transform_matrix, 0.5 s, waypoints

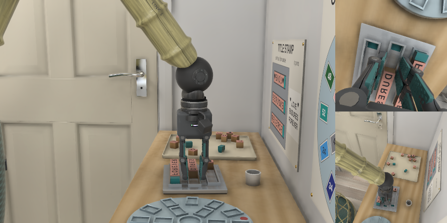R 606 -248 840, 0 1 -100, -89 46 0, 29. Camera 147 -1005 1150, 45 87 -18, 89 -46 -1
matrix: -0.464 -0.886 0.004 0.606 -0.886 0.464 0.005 -0.248 -0.007 -0.001 -1.000 0.840; gripper: 0.029

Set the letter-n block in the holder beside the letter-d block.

matrix: -0.463 -0.886 0.003 0.609 -0.886 0.463 -0.005 -0.245 0.003 -0.005 -1.000 0.860
